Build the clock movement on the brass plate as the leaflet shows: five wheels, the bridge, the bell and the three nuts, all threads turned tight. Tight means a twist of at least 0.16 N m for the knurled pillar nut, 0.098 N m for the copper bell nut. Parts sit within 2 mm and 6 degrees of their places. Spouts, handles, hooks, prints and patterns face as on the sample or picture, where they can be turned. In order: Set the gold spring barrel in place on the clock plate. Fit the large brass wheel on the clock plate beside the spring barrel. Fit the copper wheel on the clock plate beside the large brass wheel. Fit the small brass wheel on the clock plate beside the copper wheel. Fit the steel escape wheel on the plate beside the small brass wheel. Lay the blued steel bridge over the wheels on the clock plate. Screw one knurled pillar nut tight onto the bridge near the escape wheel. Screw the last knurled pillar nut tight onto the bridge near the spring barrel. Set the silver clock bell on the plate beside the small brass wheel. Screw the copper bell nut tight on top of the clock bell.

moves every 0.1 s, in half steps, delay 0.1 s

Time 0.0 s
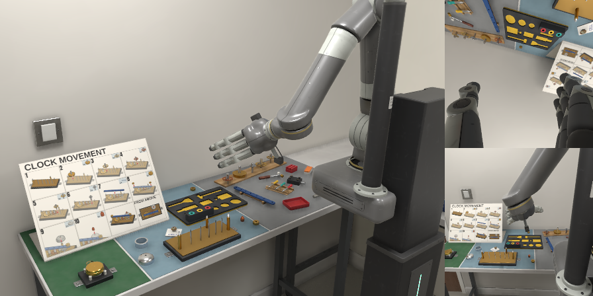C520 R515610569450549571426518435152t500408676i530590678m500590678r470590678e605501551

hold
Ri500503499r500503499
Ri500513494r500513494
Ri500520490r500520490
Ri500528482r500528482
Ri500522485r500522485
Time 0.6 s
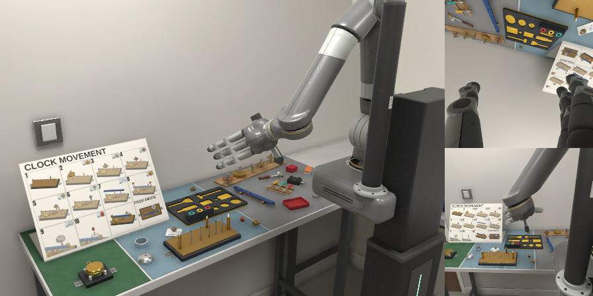C520 R515610569450549571426518435152t500408676i530605672m500590678r470605672e605501551

Ri500515489r500515489
Ri500508494r500508494
hold
hold
R500496500
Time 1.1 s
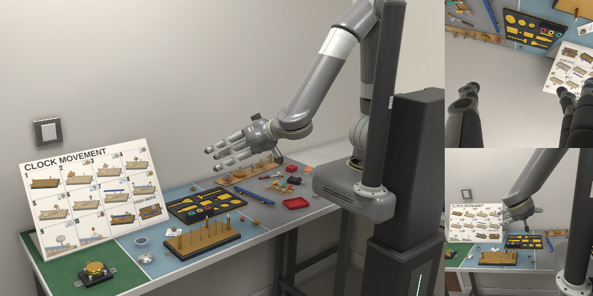C520 R515610569450549571426518435152t500407676i530624657m500590678r470624657e605501551

R500486500e500488500
R500474500e499472499
R500464500e499462499
R501454501e506458503
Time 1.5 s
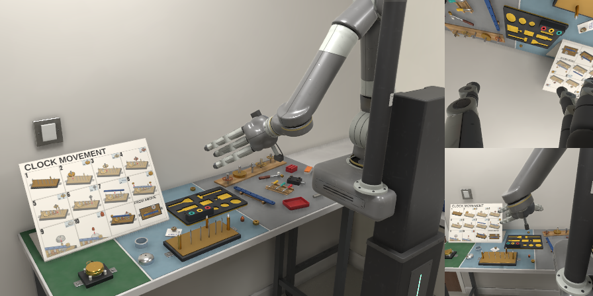C520 R515607569450549571426518435152t500407676i530624658m500590678r470624658e606498551

R501448501e508456506
R500452500e503458503
R500458500e500460500
R500460500e499460499
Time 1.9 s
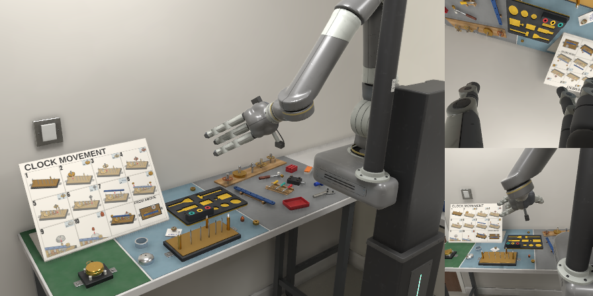C520 R515596569450549571426518435152t500407676i530624658m500590678r470624658e607489552

R500460500e499458499
R500460500e499458499
R500458500e500460500
R500460500e500460500
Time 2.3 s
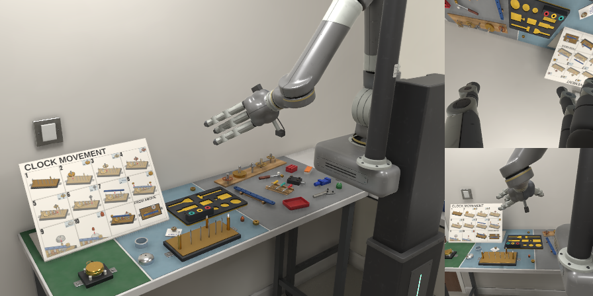C520 R515587569450549571426518435152t500407676i530624658m500590678r470624658e607480552

R500462500e499460499
R500462500e499460499
R500460500e500460500
R501458501e500460500
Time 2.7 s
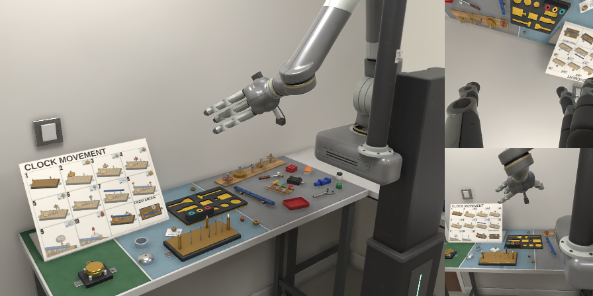C520 R515579569450549571426518435152t500407676i530624658m500590678r470624658e607471552

R501462501e496460498
R500472500e489460494
R500484500e489474494
hold
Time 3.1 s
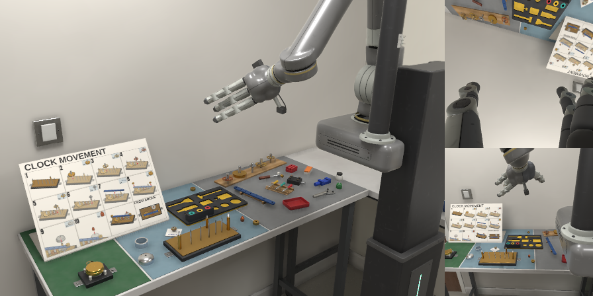C520 R515571569450549571426518435152t500407676i530624658m500590678r470624658e606462551

hold
hold
R500498500
hold
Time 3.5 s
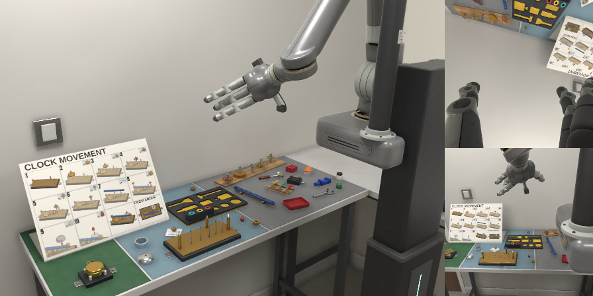C520 R515570569450549571426518435152t500407676i530624658m500590678r470624658e605461551

R501504501496504498500t500507500m500493500
R507514504486512497500t500512500m500488500
R510522507479518495500t500511500m500489500
R511528509473520495500t500510499m500490499
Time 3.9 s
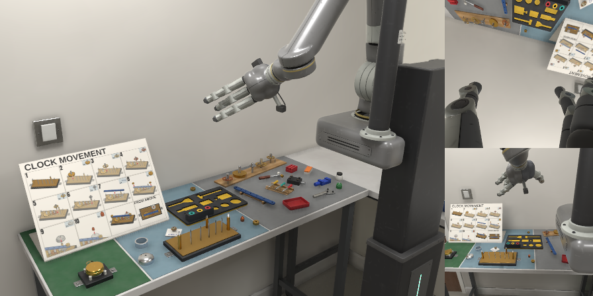C520 R515572569453553571423516438147t500413677i530624658m500583679r470624658e605461551

R512530508470522495500t500508499m500490499
R513528505470524495500t500507500m500489500
R511528503472524496500t500506500m500488500
R510528502472524499500t500507500m500487500
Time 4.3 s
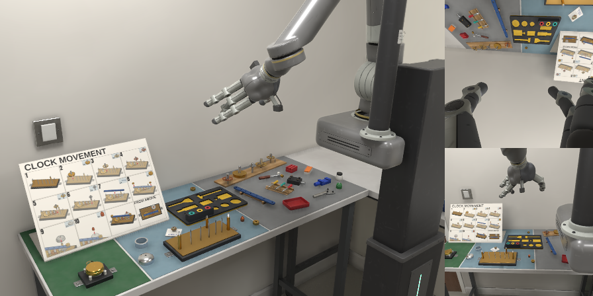C520 R518579571467568565414508449123t500424676i530624658m500570678r470624658e605461553

R510528499472526499500t500507500m500488500
R509528497473526500500t500508499m500488500
R506526497473526503500t500508499m500488500
R503526494473526503500t500509500m500488500
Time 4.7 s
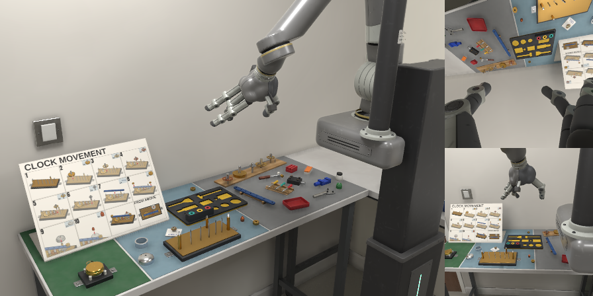C520 R521585570479581555406499466101t500432676i530624658m500556678r470624658e603461553

R503526494473526503500t500509500m500488500
R500526494474528505500t500510500m500488500
R496526496476528506500t500510500m500488500
R493528496477528505500t500510500m500488500
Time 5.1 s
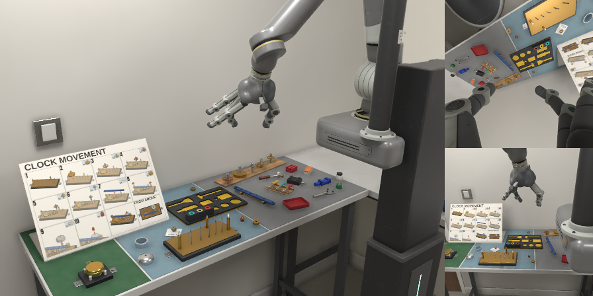C520 R521591569487590542401491487078t500441676i530624658m500542678r470624658e601462554

R493528496479530506500t500511500m500488500
R490526495478530509500t500512500m500488500
R487526498478528509500t500512500m500489500
R486526500478528509500t500512500m500495500
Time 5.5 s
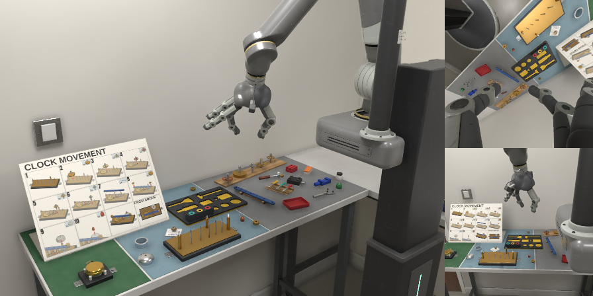C520 R519598567490595529402486512052t500453676i530624658m500528678r470624658e596463554

R483526502480530511500t500512500m500496500
R480526505481530512500t500512500
R480526505481530512500t500512500
R478526509483532511500t500505500
